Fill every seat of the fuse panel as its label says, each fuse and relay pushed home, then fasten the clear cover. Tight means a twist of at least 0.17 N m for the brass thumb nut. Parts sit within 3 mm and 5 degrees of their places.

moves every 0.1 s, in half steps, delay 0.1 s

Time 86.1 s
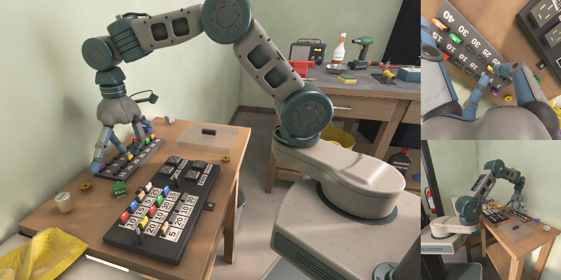C530 R440584385500600500468500405160t500374636i518500657m500626636r482500657e509501377

R500520500
R500516500
R500512500
hold
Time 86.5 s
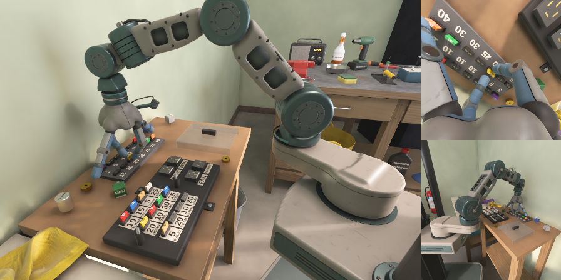C530 R439587385500600500468500405160t500374636i518500657m500626636r482500657e508502378

hold
hold
Ri483500491r518500491
Ri482500490r518500490
Ri482500490r518500490
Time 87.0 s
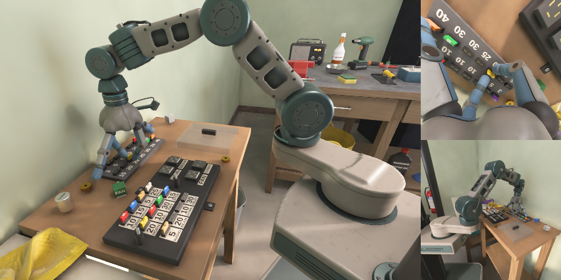C530 R440588385500600500468500405160t500374636i515500656m500626636r485500656e508502378

Ri483500489r517500489
Rr517500489
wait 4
R500488500
R503476496
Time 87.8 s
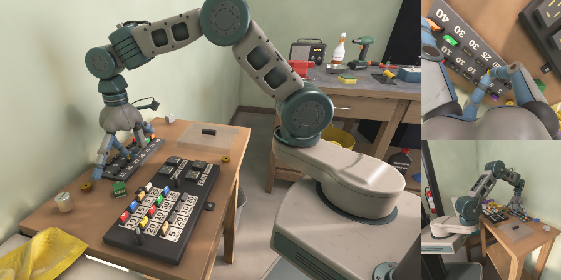C530 R440588385500600500468500405160t500374636i510500653m500626636r491500653e508502378

R515462478
R531456454
R551464423
R565478404
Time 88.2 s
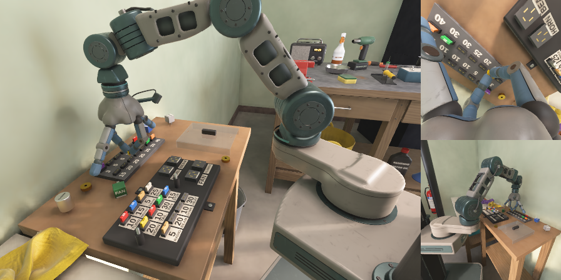C530 R444580379499600500468500405160t500374636i510500653m500626636r491500653e513498376

R572492393
R573498390
R575500390
R575500390
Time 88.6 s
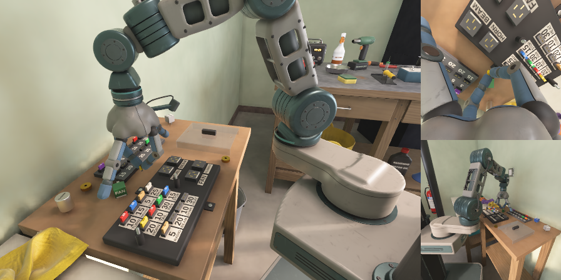C530 R459578357499600500468500405160t500374636i510500653m500626636r491500653e525490368

R573502390
R570506393500498498500
R560512410
R546518432
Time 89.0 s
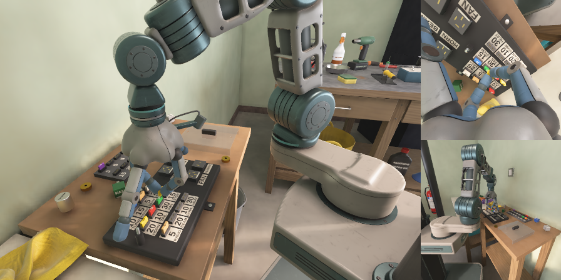C530 R474579334499600501468501405160t500374636i510500653m500626636r491500653e534486363

R526522463
R509520487
hold
R500504500
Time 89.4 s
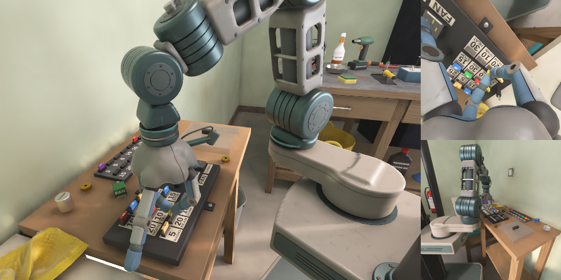C530 R479583328500600501468501405160t500374636i510500653m500626636r491500653e535486360

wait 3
R498502500500500502500
R498504500
R500508500500500502500
R502512500
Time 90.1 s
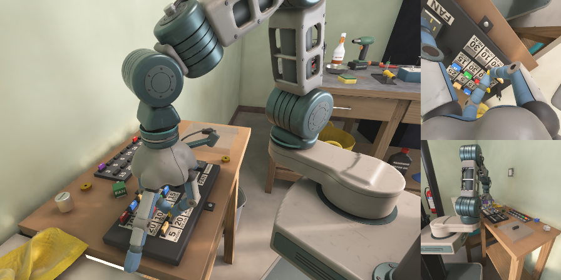C530 R478584328499600500468500405160t500374636i510500653m500626636r491500653e535486360

R500516500
R500520502
R500524502
R502526502
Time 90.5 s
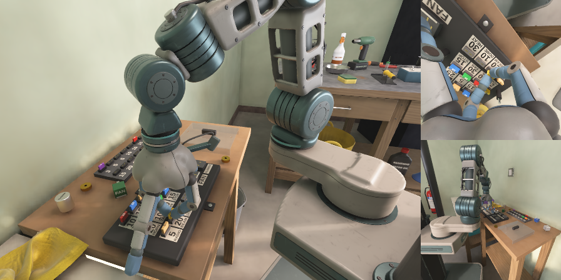C530 R478586327498600500468500405160t500374636i509500653m500626636r491500653e534486359

R500524502
R500516502
R500506502
R500496502
